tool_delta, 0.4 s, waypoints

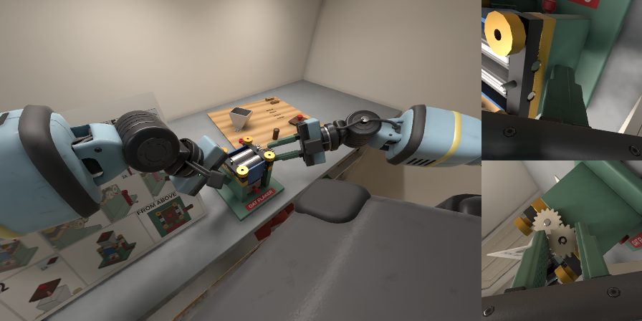R 90 287 333, -94 34 1, 31 86 -41, 28. L -38 310 256, 46 82 34, -65 57 -50, 0. Base. Head -42 44. Camera 386, 0 69 72, 100 0 0

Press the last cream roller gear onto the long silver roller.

R489500512500500500472 L500498501501500500501 B500500500
